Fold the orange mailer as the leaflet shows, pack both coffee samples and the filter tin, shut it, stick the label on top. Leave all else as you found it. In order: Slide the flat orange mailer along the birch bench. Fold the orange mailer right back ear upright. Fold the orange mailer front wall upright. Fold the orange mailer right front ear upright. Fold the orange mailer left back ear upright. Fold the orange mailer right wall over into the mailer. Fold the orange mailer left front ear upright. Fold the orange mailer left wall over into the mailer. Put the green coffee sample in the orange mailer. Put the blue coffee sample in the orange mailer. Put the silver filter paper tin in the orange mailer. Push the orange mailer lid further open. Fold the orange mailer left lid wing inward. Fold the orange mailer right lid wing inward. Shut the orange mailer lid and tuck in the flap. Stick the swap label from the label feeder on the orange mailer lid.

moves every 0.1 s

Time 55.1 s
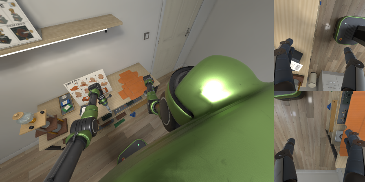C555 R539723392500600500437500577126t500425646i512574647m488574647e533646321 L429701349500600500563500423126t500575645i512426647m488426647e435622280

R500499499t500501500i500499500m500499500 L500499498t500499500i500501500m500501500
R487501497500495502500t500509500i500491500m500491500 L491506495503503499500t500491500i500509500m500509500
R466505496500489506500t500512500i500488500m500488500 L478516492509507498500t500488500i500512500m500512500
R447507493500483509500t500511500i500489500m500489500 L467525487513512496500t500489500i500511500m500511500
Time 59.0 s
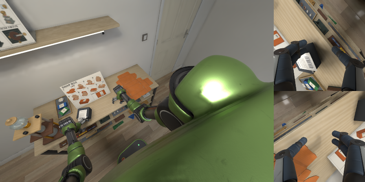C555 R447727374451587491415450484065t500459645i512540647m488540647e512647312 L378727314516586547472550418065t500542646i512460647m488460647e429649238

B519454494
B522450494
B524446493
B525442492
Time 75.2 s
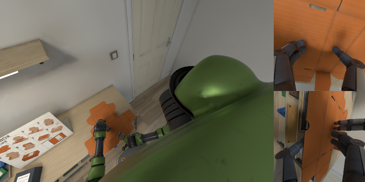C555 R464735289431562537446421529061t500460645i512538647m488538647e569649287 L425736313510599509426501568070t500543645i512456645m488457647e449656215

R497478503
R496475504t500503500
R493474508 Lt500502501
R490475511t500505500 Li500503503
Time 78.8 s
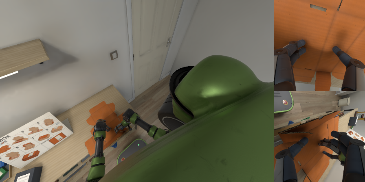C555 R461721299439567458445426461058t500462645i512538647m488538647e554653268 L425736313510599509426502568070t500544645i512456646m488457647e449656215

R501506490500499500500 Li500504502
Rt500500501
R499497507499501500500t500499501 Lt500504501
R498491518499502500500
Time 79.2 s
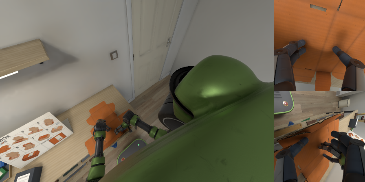C555 R461722297439567457446426461058t500462645i512538647m488538647e555653268 L425736313510599508426502568070t500544645i512457646m488457647e449656216

R500489528500505500500
R505491533500509500500t500499500 Lt500504500
R513495532500516500500t500499500
R519498529500523500500
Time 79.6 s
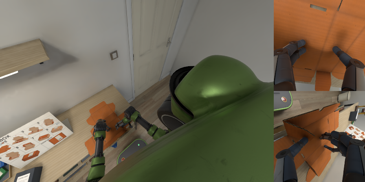C555 R463718308435567463442425467059t500461646i512538647m488538647e552653266 L425736313510599508426502568070t500544646i512457647m488457647e449656215

R523502522500526499500 Li500504501
R523505516500526500500
R518505509500519500500
R509503504
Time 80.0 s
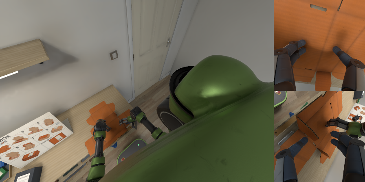C555 R471719315427567484435425486059t500461646i512538647m488538647e555650258 L425736313510599508426502568070t500544645i512457646m488457647e449656216

hold
R499501501500501499500 Li500504502
hold
hold
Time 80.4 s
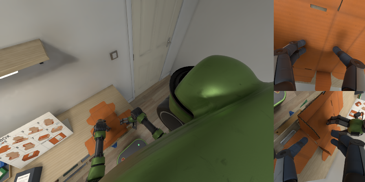C555 R472720315427567487434426488059t500461646i512538647m488538647e556650258 L425736313510599508426502568070t500544645i512457646m488457647e449656215

R505495500500500500500t500498500i500502500m500502500 L500505498t500501501i500505502m500501500
R509490499501498500500t500495500i500505500m500505500 L500497498t500490501i500511501m500510500
R504488500506491501500i500505500m500505500 L500486498t500488500i500512500m500512500
R493489501513481502500 L499475498501499499500i500512499m500512499
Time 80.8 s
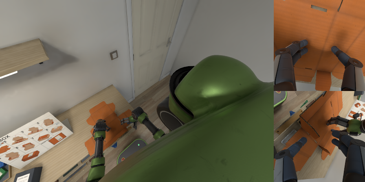C555 R474717314427567486435426484067t500457646i512541647m488541647e558649255 L426734311511599508426502568056t500538646i512465647m488464647e450656213

R481492501519471503500 L493474497500493495500t500494499m500505499
R473495500523465504500 L486481495499485490500t500498500i500501500m500501500
R467499497525461504500 L478490493497478485500t500489498i500508499m500507499
R463503492526458504500 L472497491496474482500t500497500i500502500m500502500
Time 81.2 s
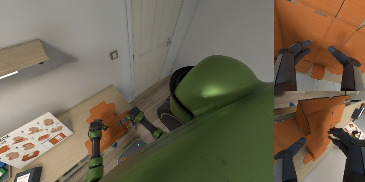C555 R465715314432569475453433443069t500456646i512542647m488542647e558651261 L421727310520598509418511556043t500530645i512471647m488470646e449656214

R461506487526457503500 L468501489496470480500t500492498i500507498m500507499
R461509482526456503500 L467503487496468478500t500502501i500498500m500499501
R461510479525457503500 L466503486497466477500
R462511476525458503500 L465503484497465477500i500497501
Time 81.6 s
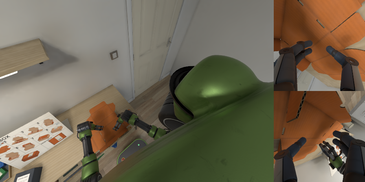C555 R452718308447577465496457410069t500456646i512542647m488542647e555653269 L411728306540590517409537520037t500527645i512473646m488473647e446655219

R464513475524460503500 L465503483497465477500m500499500
R467514476523463503500 L465502483497465476500t500501500
R471516478521468503500 L465502482498465476500
R476519481517473503500 L465501481498465477500
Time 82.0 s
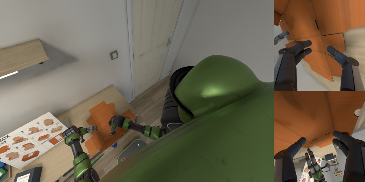C555 R440723300461586467541484410069t500456646i512542647m488542647e549655276 L398728301554576535425563481040t500529646i512472647m488472647e439654223

R485523487511483502500 L467500480499466477500
R493525494 L470499481499469479500
R500519498 L480499487500480486500
R501509499500500501500 L491499493499490493500
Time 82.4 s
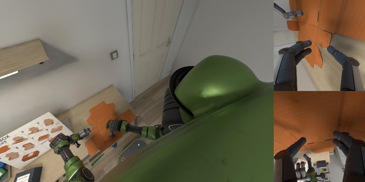C555 R436732297465589470554493416069t500456646i512542647m488542647e545655278 L387728295555562556455578457040t500529646i512472647m488472647e432653224

hold
L501499500500500500500
hold
hold
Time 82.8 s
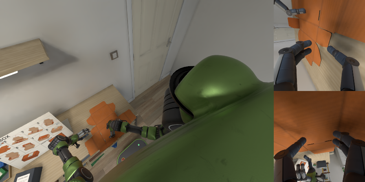C555 R436732297464588470554494416069t500456646i512542647m488542647e545655278 L387728295555561557457579456040t500529646i512472647m488472647e431652224

R501506500 L502504501
R501512500 L504507502
R501513500 L504508502
R501510500 L502506501
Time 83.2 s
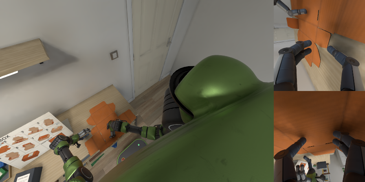C555 R436735297464588470554494416069t500456646i512542647m488542647e544655278 L387730296555561557457579456040t500529646i512472647m488472647e431652225

R502505499503501503500 L501503500
R503503497506500505500
R503502497509500507500t500498500
R504502497510500508500
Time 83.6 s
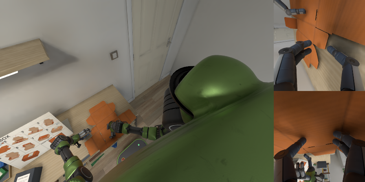C555 R436735297460588475554501416069t500457646i512543646m488542647e546655278 L387731296555561557457579456040t500529646i512472647m488472647e430652225

R504502497511500509500
R504502496511500509500i500500502
R503503497510500508500 L503500502
R503503498507500506500 L507500505
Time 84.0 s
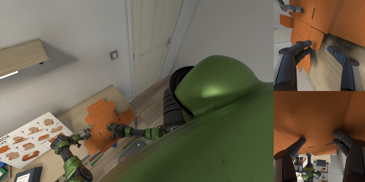C555 R436734297451586485553516417070t500455645i512542646m488542647e551654279 L387731296555561557457579456040t500529646i512472647m488472647e430652226

L512500509
R501504500503500502500 L516499513
Ri500502502 L517499514
R500505501501500500500t500501500 L516499513
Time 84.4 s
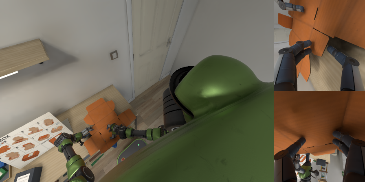C555 R436734296449585488553520418070t500455645i512542646m488542647e552654279 L392731300555561557457579456040t500529646i512472647m488472647e432653226

R500506502497501497500 L512495510
R499507504493501493500i500503502 L509490507
R498508504490501491500t500502500 L507486506
R498508504490500491500i500504502 L508484506
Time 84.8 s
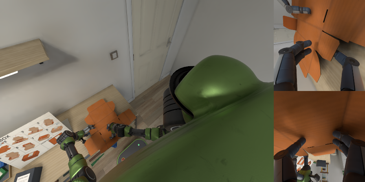C555 R436735297455587481554510416070t500455645i512542646m488542647e549655278 L396728303555562557457579456040t500530646i512472647m488472647e434653225

R499508503490500492500 L510484508
R499508502490500492500 L513485510
Ri500503501 L515488512t500498500
Rt500500501 L517491513t500497499
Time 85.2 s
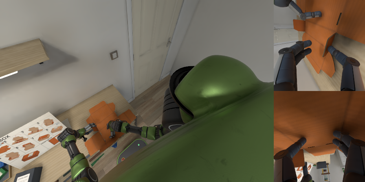C555 R435735298464588470555494416069t500457645i512543647m488542647e544655278 L400723307555562557457579456042t500531646i512472647m488472647e437654224

R502508498 L518495514
R502509498500501500500 L518498514
R502510498t500499500 L517503514t500498500
L516507513t500498500
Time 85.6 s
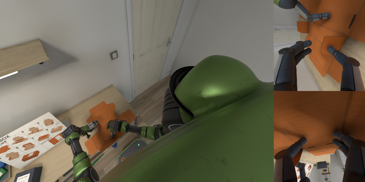C555 R435736298463588470554494416069t500457646i512544647m488542647e543655279 L406722312555562557457579456040t500529645i512472647m488472647e438654225

Rt500498500 L515510512
L513512510
L509512508
Rt500497501i500501501 L507511506
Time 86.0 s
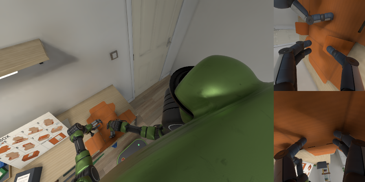C555 R435736298464588470554494416069t500458645i512544647m488542647e543655279 L411726316555561557457579456038t500527645i512472647m488472647e438654226

L504508504t500501500
Rt500496501 L502505502t500501501
L501503501t500502501
Ri500500501
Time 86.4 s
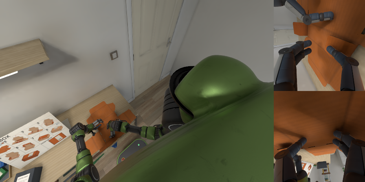C555 R435736298463588470554494416069t500457646i512544647m488542647e543655279 L412729317555561557457579456039t500528646i512472647m488472647e438653227

hold
Rt500495500
hold
Lt500502500
Rt500495500
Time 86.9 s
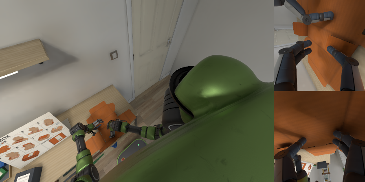C555 R435736298463588470554494416069t500457645i512543646m488542647e543655279 L412729317555561557457579456040t500529646i512472647m488472647e438653228

L499500499
L498501500
hold
Rt500494501
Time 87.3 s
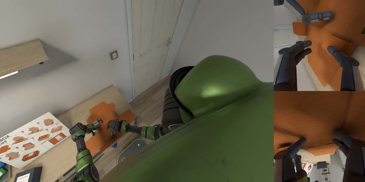C555 R435736298463588470554494416069t500457645i512543646m488542647e543655279 L412729317555561557457579456040t500529646i512472647m488472647e437653228

hold
Lt500501499
Ri500500501
L498497498499500501500t500495500i500505500m500505500
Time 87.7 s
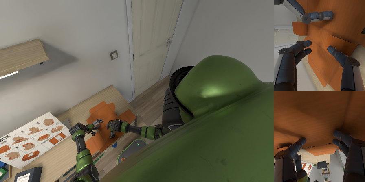C555 R435736298463588470554494416069t500457646i512543646m488542647e543655279 L412729317555561557457579456040t500529645i512472647m488472647e437653228

R501511498 L494491494497500504500t500496501
R501512498 L490487490495500509500t500496501i500505500m500505500
Rt500493500 L487487487492501514500t500495500i500505500m500505500
L485491486489501519500t500495500i500505500m500505500
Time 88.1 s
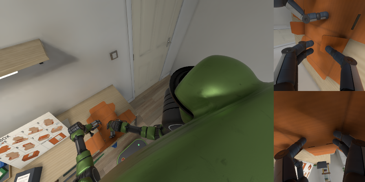C555 R435736298463588470554494416069t500456646i512543646m488542647e542655279 L408725313547572552448570451028t500523646i512478647m488479647e439654225

L484496486486502524500t500495500i500505500m500505500
L485500487485502527500t500495500i500505500m500505500
L488504489485501527500t500495500i500505500m500505500
L492505492487501524500t500495500i500505500m500505500
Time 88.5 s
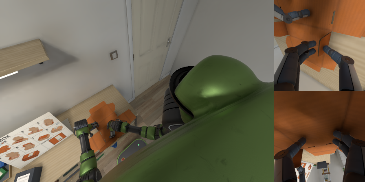C555 R435736298463588470554494416069t500456645i512543646m488542647e542655279 L403726308521591536429540442016t500517646i512484647m488484647e443655223

Ri500500502 L495504496489501519500t500495500i500505500m500505500
Rt500493500 L496503498493501513500t500495500i500505500m500505500
L496502499t500495500i500505500m500505500
Ri500501502 L496503498t500495500i500505500m500505500
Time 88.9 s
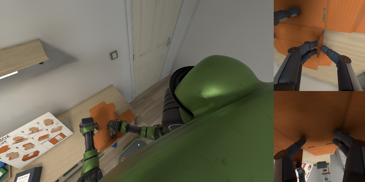C555 R435736298463588470554494416069t500456645i512543646m488542647e542655279 L401727307507595529423524440004t500511646i512490647m488490647e444655224

R501512499500500499500 L497503498t500495500i500505500m500505500
L497503498t500495500i500505500m500505500
Lt500495497i500504498m500504498
Lt500489494i500509495m500509495
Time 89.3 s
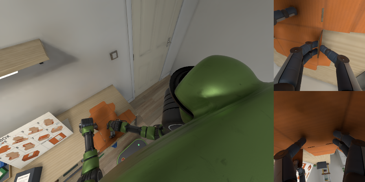C555 R435736298464588470554494416069t500456645i512543646m488542647e542655279 L400727307507595529423524440000t500509646i512492647m488492647e444655224

Lt500484491i500513493m500513493
Rt500492501 Lt500485492i500512494m500512494
Lt500485492i500513494m500512494
L501500499499500501500
L504497497498500502500
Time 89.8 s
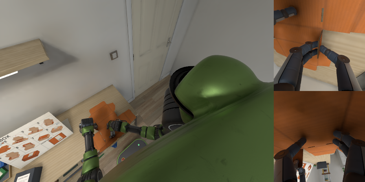C555 R435736298463588470554494416069t500457646i512543647m488542647e542655279 L400727307507596529423524440000t500507644i512493646m488493646e444655224

L507495495497500504500
L511494492496499505500
Rt500491500 L513494490496498506500
R502512498i500500502 L516495488496496506500
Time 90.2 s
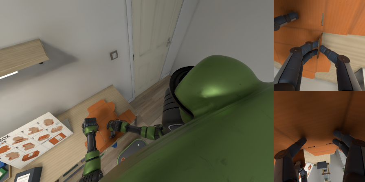C555 R435736298463588470554494416069t500457646i512544647m488542647e543655279 L403725305501597525423516439000t500508644i512493646m488493646e446655221

L517497486496495506500
Rt500490500 L517499485496493505500
L518502485497491503500
L517504485498489501500
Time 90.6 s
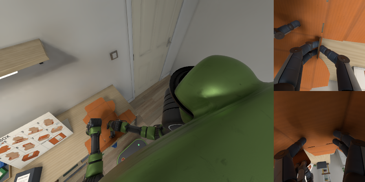C555 R435736298464588470554494416069t500456646i512543647m488542647e543655279 L409724301492597522427509432000t500507644i512493646m488492646e448655218

L516507486499489500500
L515509486501489498500
Ri500500501 L514511487502489497500
L512511489503490496500
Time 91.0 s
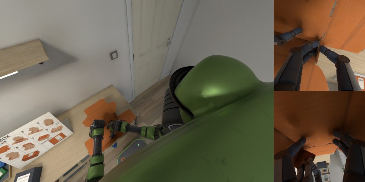C555 R435736298464588470554494416069t500456645i512543647m488542647e542655279 L414727297489597522437510423000t500507644i512493646m488492646e449656215

L509511491504492496500t500487494m500514494
L507510493504494496500
Ri500501501 L505508494503496497500
hold
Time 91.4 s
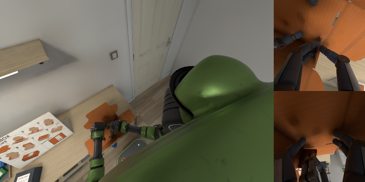C555 R435736298464588470554494416070t500456645i512543646m488542647e542655279 L416729295490596526444516419000t500507644i512493646m488492646e449656212

Rt500491500
hold
hold
R499500500500500500500
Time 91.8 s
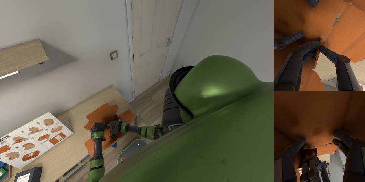C555 R435736298463588470554494416070t500455645i512543646m488542647e542655279 L416729295490596527444517419000t500507644i512493646m488492646e450656212

hold
hold
Rt500499500
R501501499t500503500
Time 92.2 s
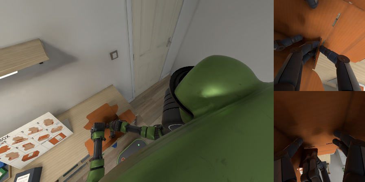C555 R435735298464588470554494416079t500448646i512544647m488542647e543655278 L417729294490596527444517419000t500507644i512493646m488492646e450656211

Rt500506500 Lt500488495i500514493m500515494
R500499499t500507500
Ri500499500
Rt500503500
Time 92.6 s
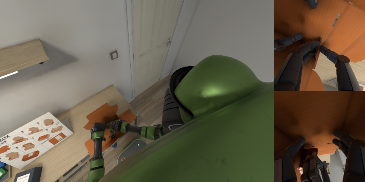C555 R435735298464588470554494416071t500455646i512544647m488542647e543655279 L417729294490596527444517419000t500507644i512493646m488492646e450656211

R501500499500500500500t500502500i500499499
Rt500499500i500501499m500502500 Lm500513494
Rt500499500 L500505498500499497500t500491496i500512494m500512495
Rm500502500 L500509499500499494500t500493497i500510495m500510496
R504497500 L500512499500498492500t500494498m500509497
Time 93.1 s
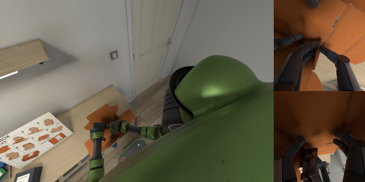C555 R435735298464588470554494416073t500454646i512544646m488544647e543655279 L417730294494596527445519418000t500506644i512492646m488491646e450656212

R508492501 L500515499500498491500t500496499i500509496
R515479505 L499516500500498491500
R522464509 L499516501500498490500t500496499
R529452513 L500515500501498490500i500508496
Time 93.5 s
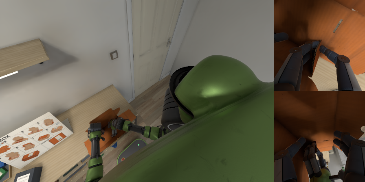C555 R441726300464588470554494416073t500454646i512545646m488544647e549655277 L417735295504596527450525417000t500508645i512493646m488492646e449656214

R535447516 L500515500501498491500t500496499m500508497
R542452518 L501514499501498492500i500507497
R548462519500500499500 L501514499500498493500t500494498i500505498m500507498
R549483518492507495500 L501514499499499494500
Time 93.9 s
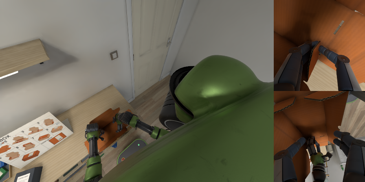C555 R456711307464588470554493416073t500454646i512545646m488544647e559652269 L417737295512595528454530416000t500504642i512490647m488490647e448655217

R546506517481517490500 L501513500498500495500m500508497
R543521515471526487500 L501511500498500495500
R542527514467530485500 L501511500497500494500
R542526512466532485500 L501510501497500494500
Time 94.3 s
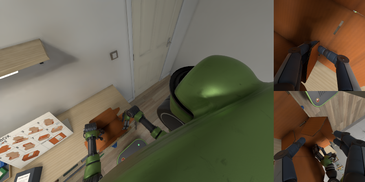C555 R472717311464580452523457413073t500454646i512545646m488544647e555651261 L416737295518595526456531416000t500503642i512489647m488489647e447655219

R542526509466532485500 L502510501496500494500
R541524508467532487500 L502510501496500494500
R539524508469531488500
R535523511471529491500
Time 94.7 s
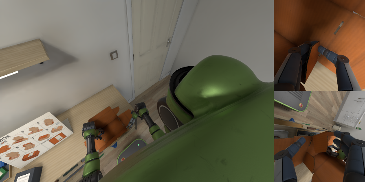C555 R487725314452563438484425436073t500454646i512545646m488544647e545653261 L416737295522595524458531415000t500503642i512489647m488489646e445655222

R531523515474528493500 L502511500498500498500
R525523521479526496500
R520523527483523499500
R513518523489516500500
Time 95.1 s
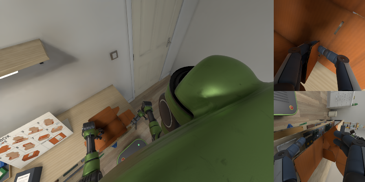C555 R495732321435548441466412466073t500454646i512545646m488544647e537655269 L416737295523595523458531415000t500503642i512489647m488489646e445655222

R507510514495509500500
hold
L502511499
hold
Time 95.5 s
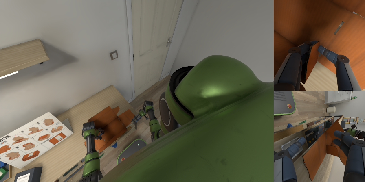C555 R496734323432547444464412470073t500454646i512545646m488544647e536655272 L416737295523595523458531415000t500503642i512489647m488489646e445655222

hold
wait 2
R498501501
hold
hold
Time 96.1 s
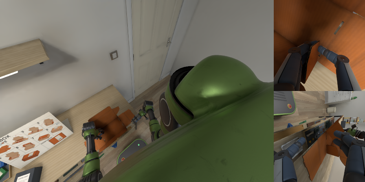C555 R496734323432547444464412470073t500454646i512545646m488544647e536655272 L416737295523595523458531415000t500503642i512489647m488489646e445655222

hold
R487500511500500499500t500498500i500502500m500502500
R477498519502500498500t500490500i500510500m500510500
R476491515507495493500t500490500i500510500m500510500
